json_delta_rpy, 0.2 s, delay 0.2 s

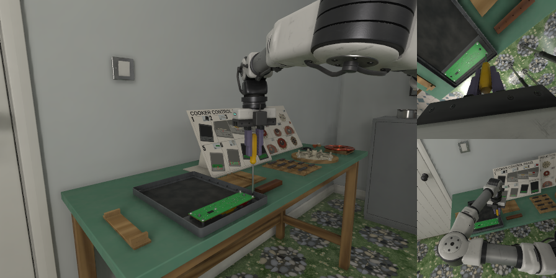R 646 -44 160, -1 0 -100, -80 -59 1, 19. Base. Camera 529 595 299, 36 -92 -16, -93 -37 -2

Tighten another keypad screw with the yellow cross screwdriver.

{"arm": {"position": {"x": 2.9, "y": -0.6, "z": -0.1}, "rotation": {"roll": -0.5, "pitch": 0.0, "yaw": -25.7}, "grip": 0.08}}
